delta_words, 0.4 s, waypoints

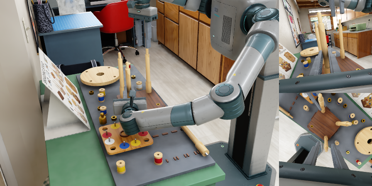R -2 452 1287, 0 100 0, -74 0 67, 39. L -75 602 1144, -6 0 100, 100 0 6, 19. Base. Camera 749, -2 48 88, 100 5 0

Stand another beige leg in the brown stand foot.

R left 32 up 2 near 64 ccw 57 L right 0 tipaway 0 close 19 B500500500
